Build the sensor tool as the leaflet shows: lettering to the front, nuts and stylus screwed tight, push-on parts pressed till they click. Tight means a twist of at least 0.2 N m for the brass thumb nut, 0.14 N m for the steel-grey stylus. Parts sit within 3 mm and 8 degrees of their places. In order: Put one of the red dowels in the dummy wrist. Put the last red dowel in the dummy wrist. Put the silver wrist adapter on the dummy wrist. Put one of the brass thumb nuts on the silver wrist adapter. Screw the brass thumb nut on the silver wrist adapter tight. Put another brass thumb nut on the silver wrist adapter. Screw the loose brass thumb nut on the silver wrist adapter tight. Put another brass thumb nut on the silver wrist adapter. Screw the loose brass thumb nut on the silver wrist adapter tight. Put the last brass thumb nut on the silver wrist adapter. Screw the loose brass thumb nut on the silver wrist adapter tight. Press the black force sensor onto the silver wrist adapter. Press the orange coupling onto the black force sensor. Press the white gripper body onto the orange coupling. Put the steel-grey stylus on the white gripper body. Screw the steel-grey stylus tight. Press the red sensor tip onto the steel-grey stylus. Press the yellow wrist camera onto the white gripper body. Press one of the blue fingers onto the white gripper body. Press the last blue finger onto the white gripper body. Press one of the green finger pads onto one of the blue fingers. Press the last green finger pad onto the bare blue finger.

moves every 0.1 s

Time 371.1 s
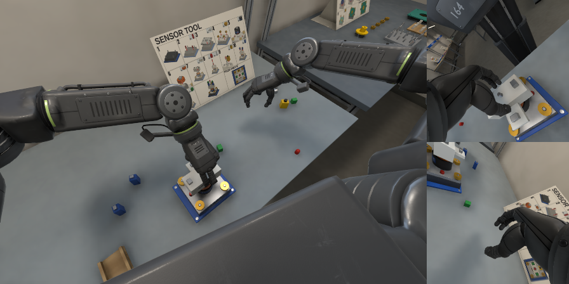C558 R537610357500600499400500509048t513509605i520570605m505569605r492533555l482532550e606546303 L491608293501600502439499579047t513491605i520432605m505432605r492464547l482465543e414548281 E477557

R539503557501554500500t500508500m500497500l500501500 L470476497500488500500t500503500i500497500m500496500r500501505e469484481
R539504558501554499500t500501500r500500501e497502504 L453482496499482500500i500499500r500501504l501502504e454486469
R538505558501554499500t500505500i500497500m500497500r500501500 L437488495499476500500t500499500l500500503e442489455
R537505558502554499500t500498500i499500500m501500500 L429492494499473500500r500500502e439492445
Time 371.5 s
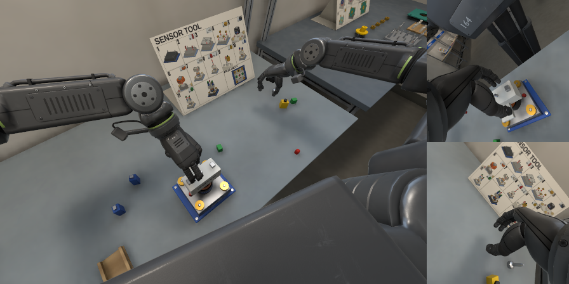C558 R551612378500600498427501568039t513514605i520565605m505565605r492534555l482533550e605546303 L479600292501600502427499568055t513495605i520428605m505427605r492466552l482467547e401543273 E477557

R538506558502554499500i500501500 L425495493499471500500r500500502l500500501e442494438
R538507557502553499500i500501500m500501500e476501526 L425497493499470500500l500500501
R538510556502553499500e469503530 L424500493499470501500r500500502l501501502
R536512554502551499500r500499500e462505533 L424502494499470501500l500500501
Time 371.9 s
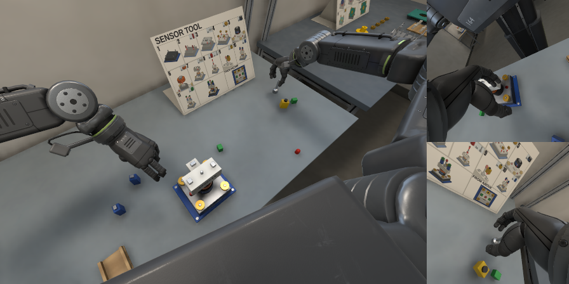C558 R562614394500600498469502595040t513513605i520566605m505566605r492534555l482533550e599546310 L459599291501600502411500545054t513494605i520428605m505427605r492466554l482467549e384541252 E477557

R530513547503544499500 L423504494499470501500
R523514537502534499500 L423505494499470500500
R514510523502521499500 L424508493499470500500l501500501
L424511493499471501500
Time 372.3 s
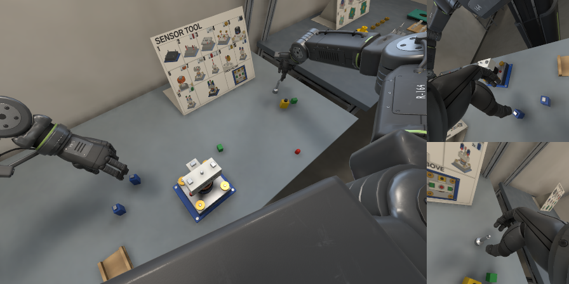C558 R572619409499600499517502599040t513513605i520565605m505566605r492533555l482533550e589548318 L433600289501600501400501510054t513494605i520428605m505427605r492466555l482467550e375543230 E477557

L426515493499471501500
R501500500501502499500 L430520493499473501500e496508457
L443524495500478501500
L458526496500484501500
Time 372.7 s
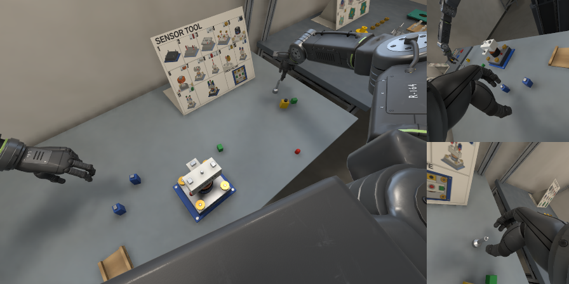C558 R573620411500600500520500598040t513513605i520565605m505566605r492533555l482533550e587549320 L411606288500600500402500480054t513494605i520428605m505427605r492466555l482467550e373547215 E477557

L476520498500490501500
L488512498
hold
L499501499
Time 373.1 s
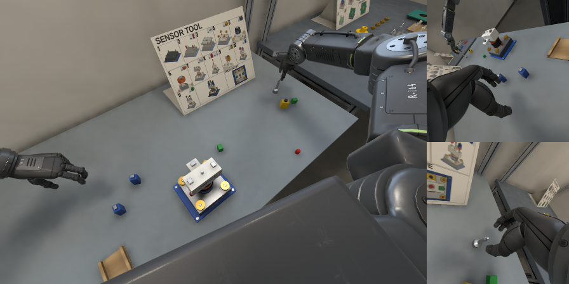C558 R573620411500600500521500598040t513513605i520565605m505566605r492533555l482533550e587549320 L405611287500600500404500472054t513494605i520428605m505427605r492466555l482467550e373548213 E477557

hold
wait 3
R499498498 L501500500
hold
hold
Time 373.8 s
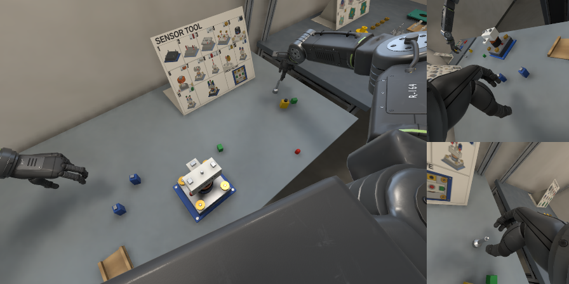C558 R573619411500600500521500598040t513513605i520565605m505566605r492533555l482533550e587549320 L405611288500600500404500472054t513494605i520428605m505427605r492466555l482467550e373548213 E477557

hold
R499510499
R499521500
R499531500
R500535500
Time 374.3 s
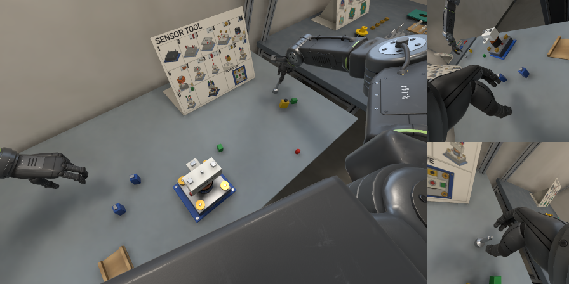C558 R572624411500600500521500598040t513513605i520565605m505566605r492533555l482533550e585551321 L405611288500600500404500472054t513494605i520428605m505427605r492466555l482467550e373548213 E477557

R500537499
R500537499
R500533498
R500528499
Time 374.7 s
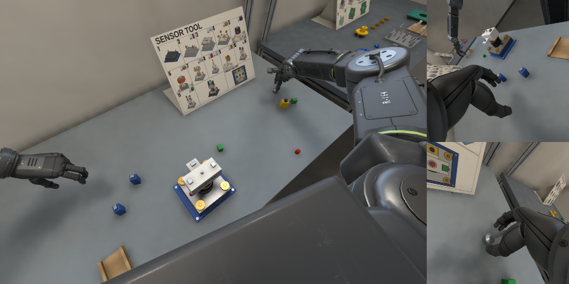C558 R572636411500600499521501598040t513513605i520565605m505566605r492533555l482533550e581558322 L405611288500600500404500472054t513494605i520428605m505427605r492466555l482467550e373548213 E477557

R500518499
hold
hold
R499500498
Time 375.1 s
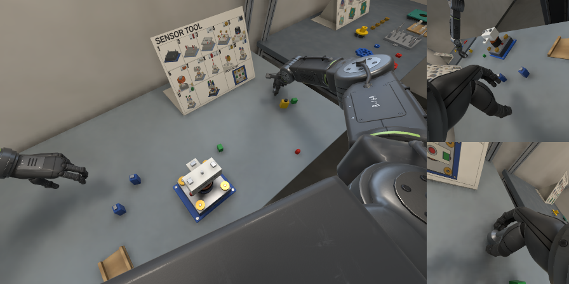C558 R573641411500600500521500598040t513513605i520565605m505566605r492533555l482533550e579561323 L405611288500600500404500472054t513494605i520428605m505427605r492466555l482467550e373548213 E477557

hold
hold
hold
Rt500503500i500497500m500498500
Rt500505500i500495500m500495500
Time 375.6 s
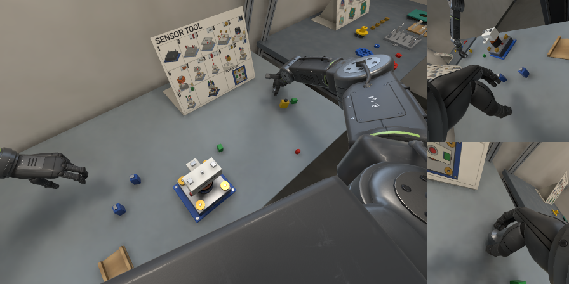C558 R572641411500600500521500598040t513513605i520565605m505566605r492533555l482533550e579561323 L405611288500600500404500472054t513494605i520428605m505427605r492466555l482467550e373548213 E477557

Rt500505500i500495500
R500499498500499500500t500505500i500495500m500496500
Rt500505500i500495500m500496500
Ri500495500m500496500
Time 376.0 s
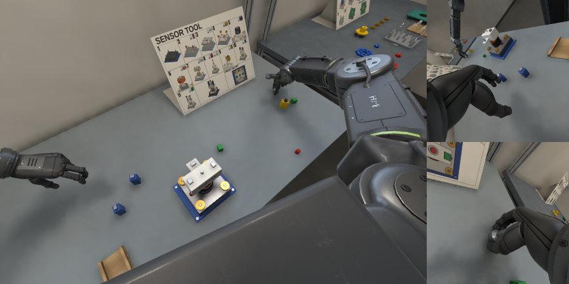C558 R572641411500600500520500598028t513519605i520559605m505560605r492533555l482533550e579561323 L405611288500600500404500472054t513494605i520428605m505427605r492466555l482467550e373548213 E477557

Rt500505500i500495500m500496500
R500499499t500505500i500495500m500496500
Rt500505500i500494500m500496500
Rt499500500i500499500m500495500
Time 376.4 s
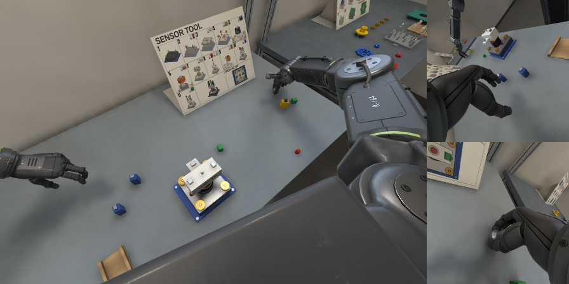C558 R572641411500600500520500598020t513522605i520554606m505556605r492533555l482533550e579561323 L405611288500600500404500472054t513494605i520428605m505427605r492466555l482467550e373548213 E477557

Rt500506498i499497499m500498499
Rt501514496i499494498m500496498r500501498l500500498
R500497498t502517495i499493498m500496498r500500497
R500486498t501515496m500495498l501500498e504490500
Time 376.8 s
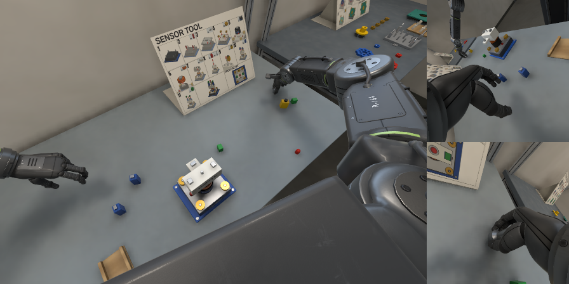C558 R572641411500600500520500598018t513524604i520553606m505555605r492534554l482533549e579561323 L405611288500600500404500472054t513494605i520428605m505427605r492466555l482467550e373548213 E477557

R501473498i499492498m500493498r500500498l501500498e509480499
R501463498t501514496m500493497r500500498
R501461498r500500498l500500498
R500471498500501500500t502516495i498491497m500493497r500500498l500500498
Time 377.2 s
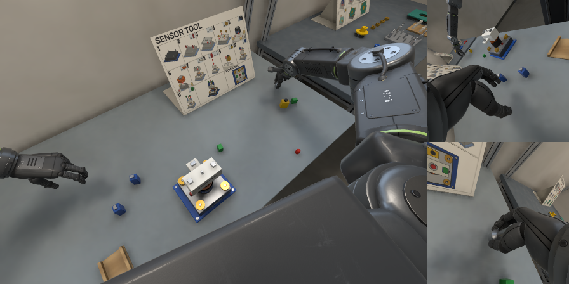C558 R572632411500600500520500598018t512524604i521553606m505555605r492533551l482533547e583554322 L405611288500600500404500472054t513494605i520428605m505427605r492466555l482467550e373548213 E477557

R500483499t503518494m500492497r500500498
Rt502514496i498492497m500494498r500500498l500500498
R500497499500500500500r500501498
Rl500501498
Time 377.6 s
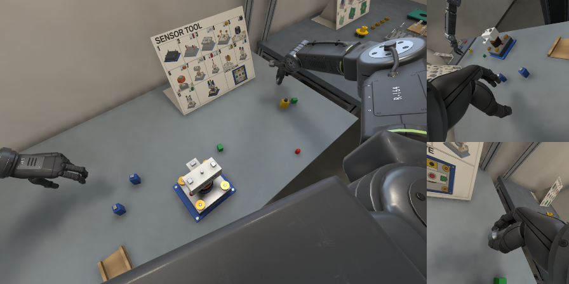C558 R572628411500600500521500598018t513524604i520553605m505555605r492534549l482533544e584552321 L405611288500600500404500472054t513494605i520428605m505427605r492466555l482467550e373548213 E477557

R500499498
B499500500
Rt502514496r500501499l500501499 B493503506
B481509517
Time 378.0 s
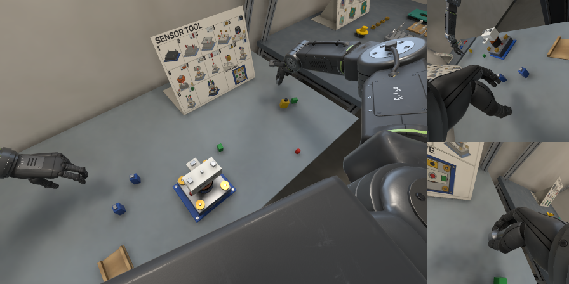C558 R572628411500600500520500598018t513524604i520553605m505555605r492534548l482534543e584552320 L405611288500600500404500472054t513494605i520428605m505427605r492466555l482467550e373548211 E477557

B467515530
B456519540
L499498493 B448522547
Rt502515495m500493497r499501500 B444524550
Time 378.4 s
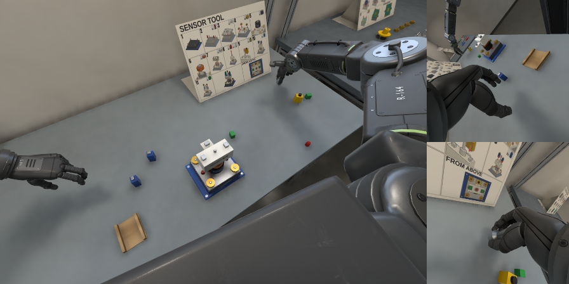C558 R573627410500600500520500598018t513524604i520553605m505555605r492535547l482535542e585552320 L405611287500600500404500472054t513494605i520428605m505427605r492466555l482467550e373548212 E477557

B444524550
B448522546
B457519539
B469514529
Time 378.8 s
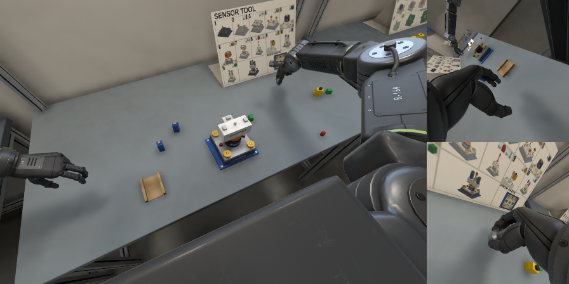C557 R573627411500600500520500598018t513524604i520553605m505555605r491536547l482535542e583552321 L405611288500600500404500472054t513494605i520428605m505427605r492466555l482467550e373548210 E477557

B482508517
hold
hold
hold
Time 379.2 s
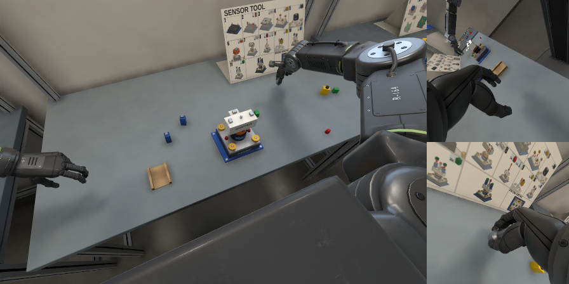C558 R572628411500600500520500598018t513524604i520553605m505555605r491536547l482535542e583553322 L405611288500600500404500472054t513494605i520428605m505427605r492466555l482467550e373548214 E477557

hold
hold
hold
hold
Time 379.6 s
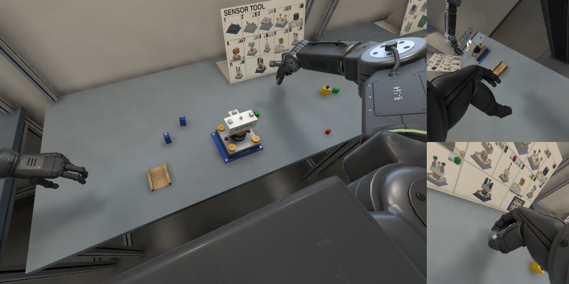C558 R572628411500600500520500598018t513524604i520553605m505555605r491536547l482535542e584552321 L405611288500600500404500472054t513494605i520428605m505427605r492466555l482467550e373548213 E477557

hold
R495492492500493500500 L507491503498494499500t500503500i500496500m500497500
R488483482500485500500 L515482506495486498500t500506500i500494500m500494500
R479475468500474500500 L530476513491472495500
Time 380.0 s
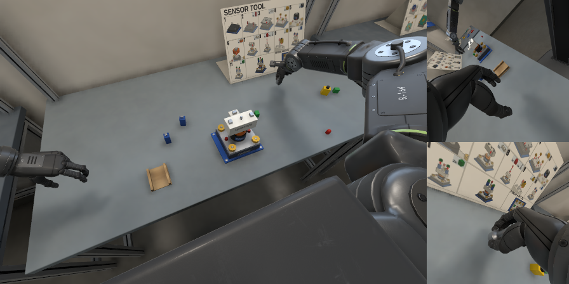C558 R571626409500600500515500599018t513524604i520553605m505555605r491536547l482535542e587551319 L407609288500600498406500467059t513497605i520424605m505425605r492466555l482467550e373547213 E477557

R472472457500464500500t502518494i499490497m499492497 L544476520486460492500
R466472450500457501500t502520494m499491497 L555480526484451488500e502489523
R463472446500453501500 L560484529484448484500e503487528
R461473445499452501500 L563488530486449481500
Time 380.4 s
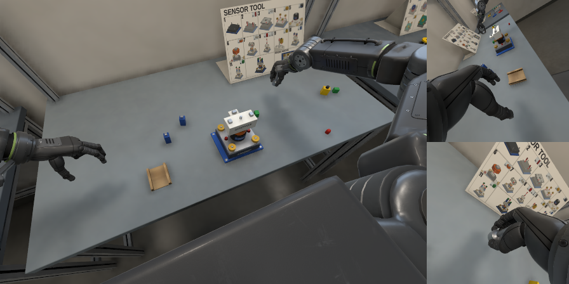C558 R562618396501600500474500597017t513524604i521553605m504555605r491536547l482535542e599547311 L422603296514598485430499428066t513500605i520422605m505421605r492466555l482467550e373544219 E477557

R460474444499451501500i497489496 L563491529488451479500
R460475443499451501500 L564494528491454478500
R460475443499450501500 L564496527493457476500
R460476443499450501500 L566498527496461475500e510516542
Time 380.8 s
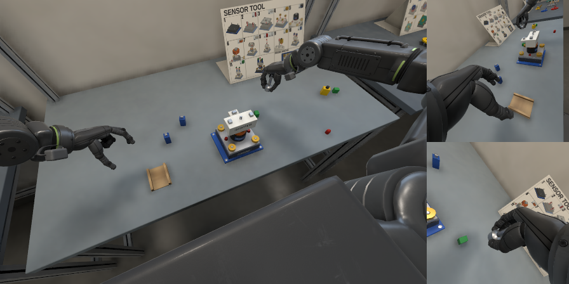C558 R550611379501600500430500571017t513524605i520553605m504554605r491536547l482535542e606547303 L442601305541590488475499403066t513500605i520422605m505421605r492466555l482467550e375540230 E477557

R460477443499449501500 L567499526499465474500
R459478442499449501500 L567501526501469474500
R459479442499449501500 L566501527503471474500
R459480442499449501500 L565503528505474474500e529577538
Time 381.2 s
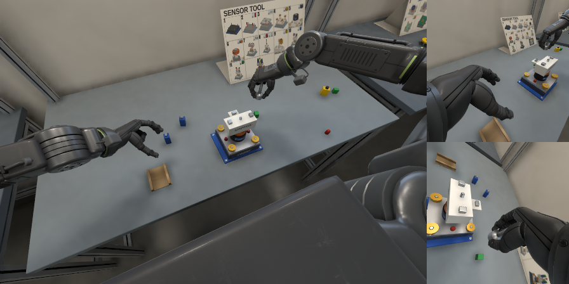C558 R537604361501600501403501525017t513524605i520553605m504554605r491536547l482535542e607547302 L463601314564577505509499400066t513500605i520422605m505421605r492466555l482467550e379554243 E477557

R459482443499450501500e487493515 L565504528507476474500e538580536
R463487447499454501500e484493518 L565507528508480475500
R468492454499460500500e482492519 L565510528508483475500
R478501467499472500500 L564515527509487477500
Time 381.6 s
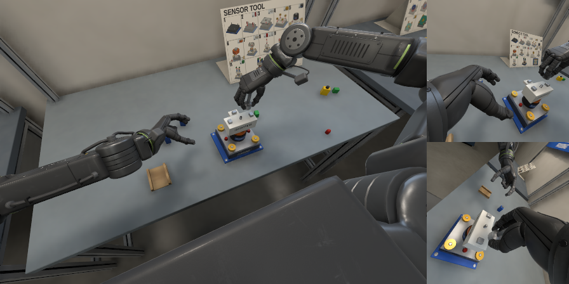C558 R527600347500600501402500480017t513524605i520553605m504554605r491536547l482535542e603545306 L482602323577559523529500404066t513500605i520422605m505421605r492466555l482467550e391577254 E477557

R487508480 L561520525508490478500
R494508490499493500500 L549524520507494483500
L537526515506496487500e545545495
L526522510
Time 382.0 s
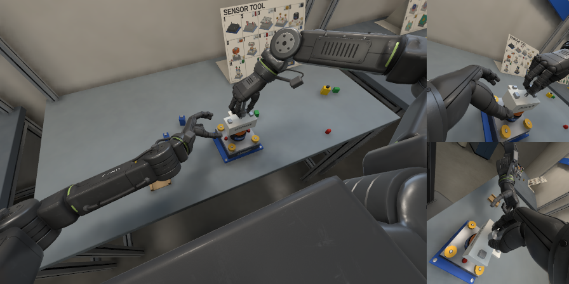C558 R522601340500600500408500462017t513524605i520553605m504554605r491536547l482535542e601544308 L501608332586538535538500407066t513500605i520422605m505421605r492466555l482467550e408597256 E477557

R499500498 L521517507
L519512507
L519509507
L519508507
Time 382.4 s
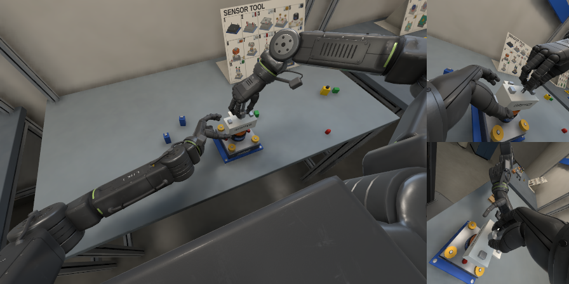C558 R522602340500600500408500462017t513524605i520553605m504554605r491536547l482535542e601544308 L508613335587534536539500408066t513500605i520422605m505421605r492466555l482467550e416602257 E477557

L518507506
L513505504
hold
hold
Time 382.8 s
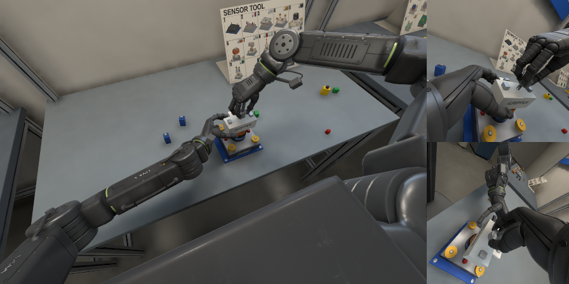C558 R522602340500600500408500462017t513524605i520553605m504554605r491536547l482535542e600544308 L512615337587534537539500408066t513500605i520422605m505421605r492466555l482467550e421604258 E477557

L500499499
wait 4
R498499499 L499499498
Rt501519493
L498499498
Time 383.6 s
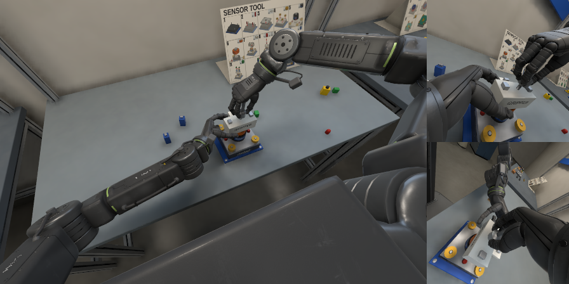C558 R522602340500600500408500462017t513524605i520553605m504554605r491536547l482535542e600544309 L513615337586534537539500408066t513500605i520422605m505421605r492466555l482467550e421604258 E477557

hold
Rt501516495i499491497m501493497
Rt501513497i499492498m501494498
hold
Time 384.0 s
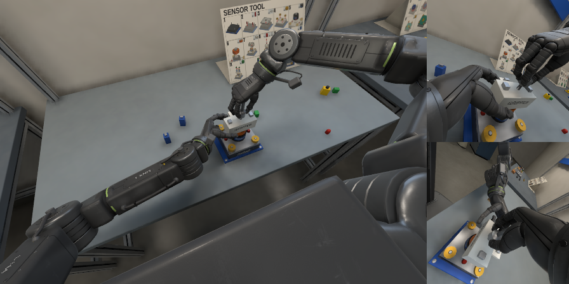C558 R522602340500600500408500462017t512524604i520553605m505555605r491536547l482535542e600544309 L512615337586534537539500408066t513500605i520422605m505421605r492466555l482467550e421604258 E477557

Rt501513496m500494497 Lt500498500i500503500m500503500
Rt502514496 Lt500496500i500505500m500505500
Li500505500
Lt500496500i500505500m500505500
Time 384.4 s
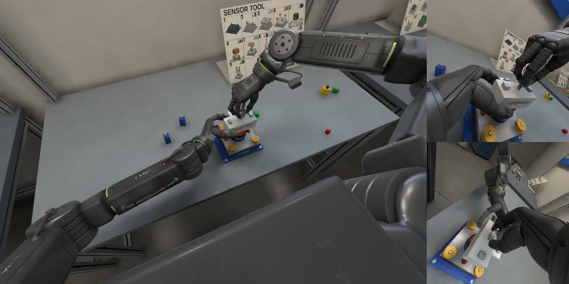C558 R522602340500600500408500462018t512524605i520553606m505555605r491536547l482535542e600544309 L512615337586534537539500408059t513497605i520426605m505425605r492466555l482467550e421604258 E477557

Lt500496500i500505500m500505500
Lt500496500i500505500m500505500
Lt500496500i500505500m500505500
Lt500496500i500505500m500505500
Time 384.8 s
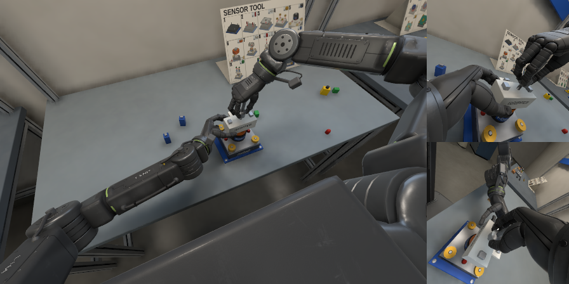C558 R522602340500600500408500462018t512524605i520553606m505555604r491536547l482535542e600544309 L512615337586534537539500408049t513493605i520432605m505431605r492466555l482467550e421604258 E477557

Lt500496500i500505500m500505500
Lt500496500i501500500m500505500
L500499498t500496500i500499500m500499500
Lt500494499i500503499m500503499
Lt501480497i499511499m500510497r500500498l500500498
Rt503514496m500494498 Lt503468491i498518496m500518494
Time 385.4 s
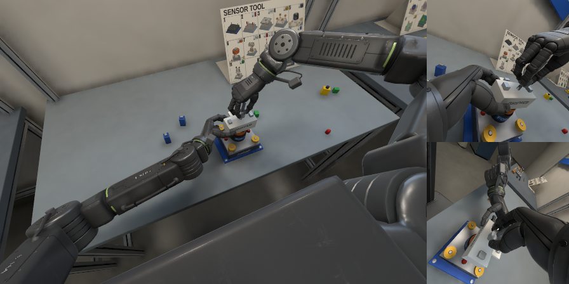C558 R522602340500600500408500462018t512524605i520553606m505555604r491536547l482535542e600544309 L512615337586534537539500408042t513488604i520434605m505434605r492466555l482467550e421604258 E477557

R499500497 Lt503465489i498520496m500520494r500500497
R499500496 Lt503464488i498521495m499521493l500500498
R499501496501500500500 Lr500500498
R499501497 Lr500500498l501500498
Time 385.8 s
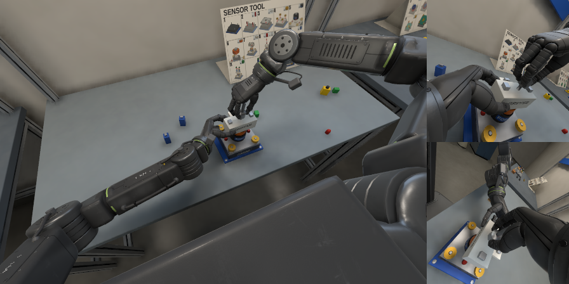C558 R522602340500600500408500462018t513524605i520553606m505555605r491536547l482535542e600544308 L512615337586534537539500408040t512487605i520435605m505435605r492466552l482467547e421604258 E477557

R499502498 Lr500500498l501500498
R500502498
R500503498 Lr500500498l500500498
R500503498
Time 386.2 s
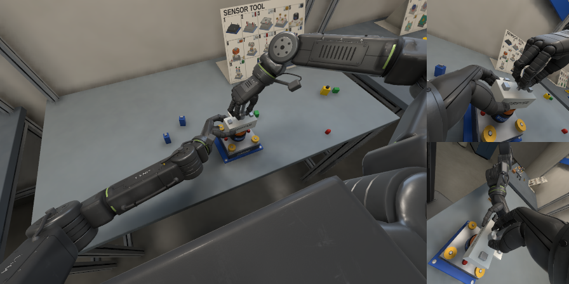C558 R522603340500600500408500462018t513524605i520553606m505555605r491536547l482535542e600545308 L512615337586534537539500408040t512487605i520435605m505435605r492466550l483467545e421604258 E477557

R499503498
R499503499 Lr499499498l500499498
hold
hold
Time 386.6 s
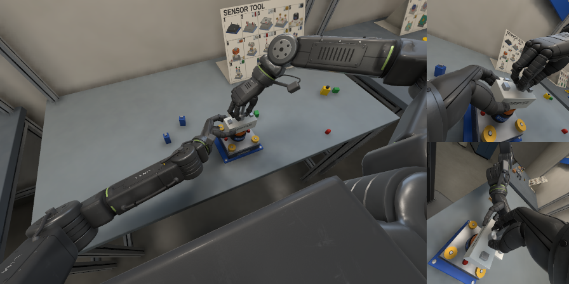C558 R522604340500600500408500462018t513524605i520553606m505555605r491536547l482535542e600545309 L512615337586534537539500408040t512487605i520435605m505435605r492466548l482466543e421604258 E477557

hold
R500499498
Lr500499500l500499500
hold
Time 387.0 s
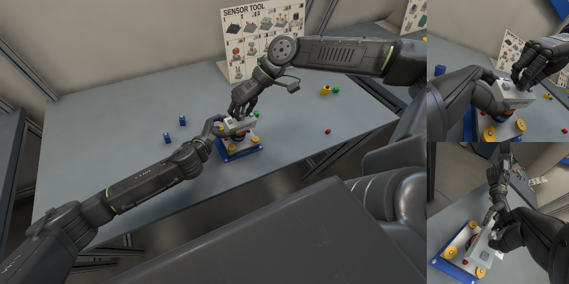C558 R522604340500600500408500462018t513524605i520553606m505555605r491536547l482535542e600545308 L512615337586534537539500408040t512487605i520435605m505435605r491465547l482465543e421604258 E477557

hold
R499501499
R499504500500502500500
R499504500500516500500
R499502500500533500500
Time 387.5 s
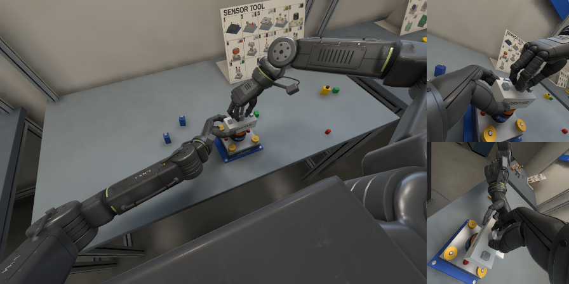C558 R522605340500600500405500469018t513524605i520553606m505555605r491536547l482535542e601545308 L512615337586534537539500408040t512487605i520435605m505435605r491465547l482465543e421604258 E477557

R500501499500548500500t503515495i498491497
R500501499501557501500t503517495i498490497m500493498
R500500499501558501500t503518494i498489496
R499500499501557502500
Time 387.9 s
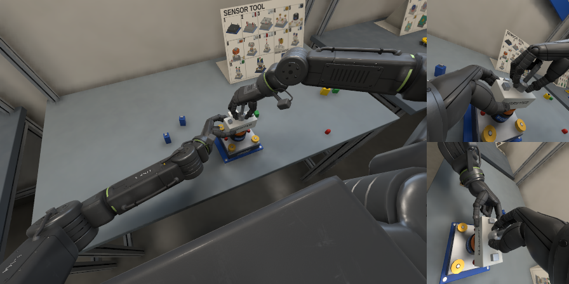C558 R522606340502600500402502519017t513525604i521553606m505555605r491536547l482535542e607546302 L512615337586534537539500408040t513487605i520435605m504435605r491465547l482465543e421604258 E477557

R499500499501556502500m500492497
R499500499501557502500
R499500499501561501500e490497512
R499500499501563501500
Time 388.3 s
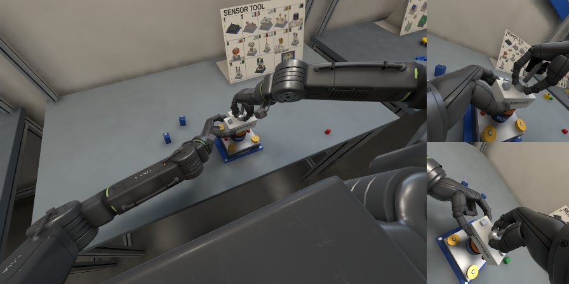C558 R522606340501600499437502577017t513525604i521553605m505555605r491536547l482535542e608547300 L512615337586534537539500408040t513487605i520435605m504435605r491465547l482465543e421604258 E477557

R499499499502559501500
R499499499502550501500
R500499499502534501500
hold
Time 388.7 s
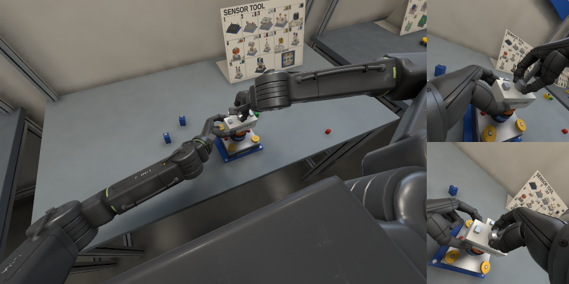C558 R522605340499600500482500598017t513525604i521553605m505555605r491536547l482535542e601545308 L512614337586534537539500408040t513487605i520435605m504435605r491465547l482465543e421604258 E477557

hold
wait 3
Rt502513496i498491497m500494498
Rt501504499i499497499m500498499
R500500499500499500500t500499500i500501500m500501500
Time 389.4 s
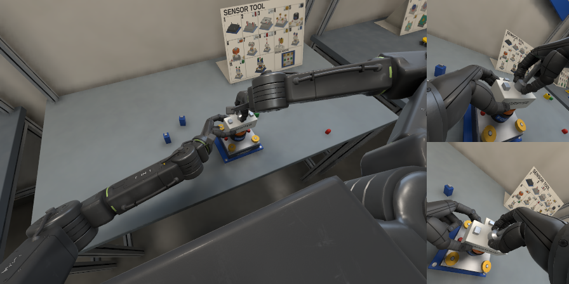C558 R522605340499600500486500599018t514524604i521554606m506555605r491536547l482535542e599545310 L512614337586534537539500408040t513487605i520435605m504435605r491465547l482465543e421604258 E477557

R500500499500495500500t500499500i500501500
R499500499500482499500t500499500i500502500m500502500
R499500498500466499500t500498500i500502500m500503500
R500500498500452499500t500495500i500507500m500506500r500499501l500500501
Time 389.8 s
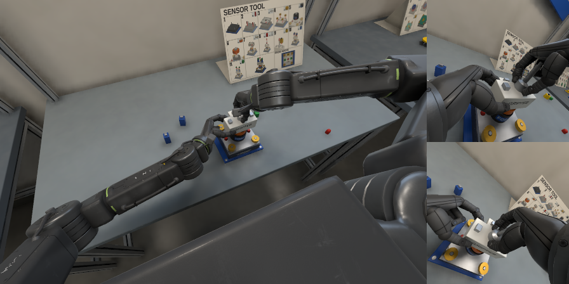C558 R521606340500600500471500596022t514522605i521556606m505557605r491536547l482535542e602546307 L512614337586534537539500408040t513487605i520435605m504435605r491465547l482465543e421604258 E477557

R500499498500443500500t499494500i499506500r500499504l501498502
R500498499501442501500t499496500m500502500r500499503l500499503
R500497500501443502500r500499506l501498505e510498487 Le500500499
R499497500501446502500 Le499497502
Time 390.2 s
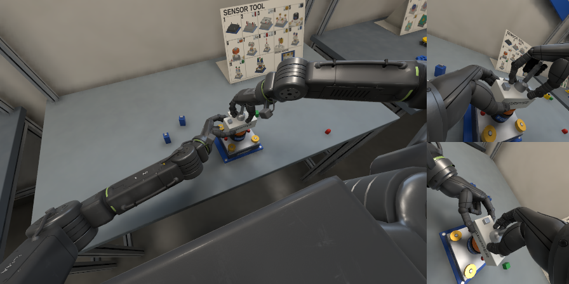C558 R522606340502600499417502556032t513517605i520562606m505561605r491534552l482533547e608547300 L512614337586534537539500408040t513487605i520435605m504435605r491465547l482465543e421604258 E477557

R499497501501447502500r500499504l500500503
R499498500500445502500r500500502l500500501
R499498500500442501500l500500502
R498498499500437501500 Lm500519494r500499499
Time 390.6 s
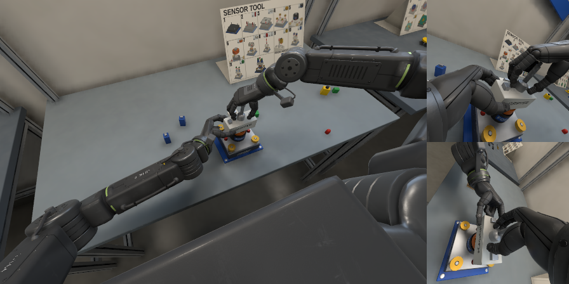C558 R522606340501600500400501508032t513517605i520562606m505561605r491534555l482533549e606546302 L512615337586534537539500408040t513487605i520435605m504435605r491465547l482465543e421603258 E477557

R498498499500434501500
R498498499499432501500e460496538
R498498499499431501500
R498498498499431501500e450491538
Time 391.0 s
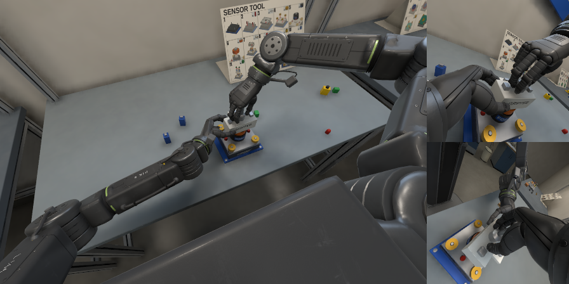C558 R522606340500600501419501441032t513517605i520562606m505561605r491534555l482533550e596545313 L512614337586534537539500408040t513487605i520435605m505435605r492464547l482465543e421603258 E477557

R497499497499433500500e445472534
R498499498500441500500e442455528
R500498499500452499500e442448521
R502497500501469498500
